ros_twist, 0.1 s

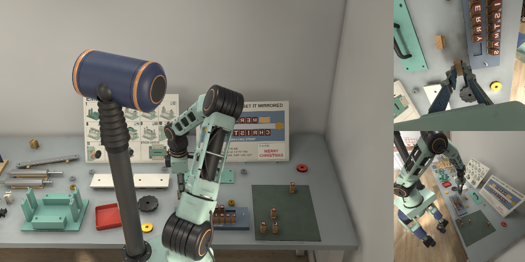R 205 419 875, 1 0 -100, -43 -90 -1, 17. Base. Camera -286 -713 2015, 37 73 -58, 88 -47 -4

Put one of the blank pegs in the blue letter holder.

twist: {linear: {x: -0.002, y: -0.100, z: 0.116}, angular: {x: 0.00, y: 0.04, z: -0.15}}
gripper: {position: 0.009}
cmd_vel: {linear: {x: 0.000, y: 0.000}, angular: {z: 0.00}}
